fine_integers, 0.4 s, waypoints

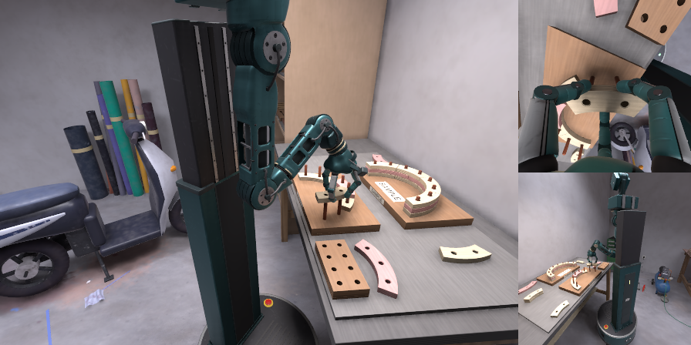R 200 227 138, 0 0 -100, -84 -54 1, 50, tips 0 -32 151, 26 15 150, -33 19 152. Base. Camera 449 -486 573, -56 70 -43, 79 61 -5
19995,22671,13835,27555,-14968,-20,4981,0,-3210,15104,2569,1483,15040,-3278,1892,15204,0,0,0

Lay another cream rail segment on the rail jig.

20111,22911,12877,27977,-14317,-87,3486,-100,-2513,14903,1587,1893,14855,-1379,493,14403,33,0,1
